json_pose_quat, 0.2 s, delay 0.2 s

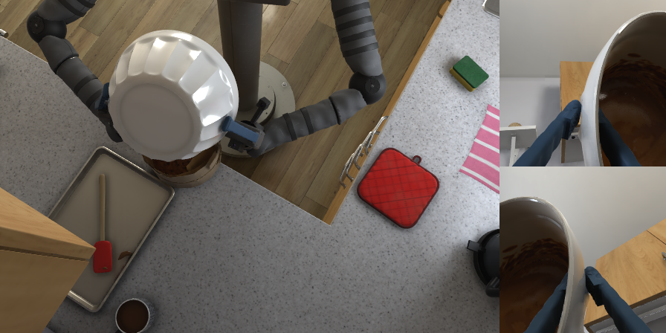R 503 -225 1236, 2 19 98, 4 -98 19, 5. L 551 27 1234, 18 -28 94, -36 -91 -20, 6. Camera 883 115 2120, -26 -2 -97, -10 100 0
{"right": {"position": [0.503, -0.225, 1.236], "rotation": [0.019, -0.014, -0.093, -0.995], "gripper": 0.005}, "left": {"position": [0.551, 0.027, 1.234], "rotation": [0.168, 0.116, -0.123, 0.971], "gripper": 0.006}}

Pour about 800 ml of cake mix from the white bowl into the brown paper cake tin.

{"right": {"position": [0.500, -0.223, 1.242], "rotation": [0.021, 0.005, -0.101, -0.995], "gripper": 0.000}, "left": {"position": [0.546, 0.024, 1.242], "rotation": [0.184, 0.104, -0.123, 0.970], "gripper": 0.000}}
